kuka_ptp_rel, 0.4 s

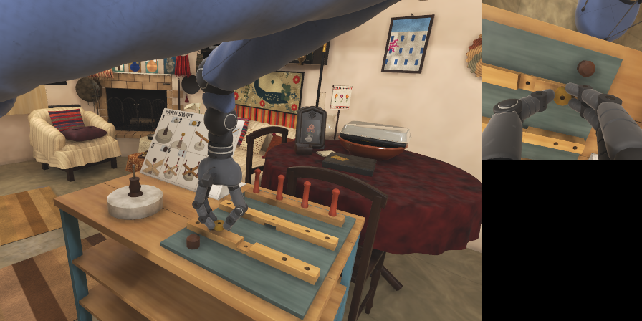R joints 112 35 -118 125 -68 6 63, 621 -147 71, 1 0 -100, -39 92 -1, 21, tips 0 -24 176, 15 15 177, -15 24 178. Torso joints 633. Base. Camera 188 -628 446, 69 66 -31, 70 -71 5

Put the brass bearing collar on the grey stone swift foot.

PTP_REL {A1 -0.23, A2 -1.44, A3 1.42, A4 6.66, A5 0.06, A6 -1.86, A7 7.93}
GRIP(6.7)
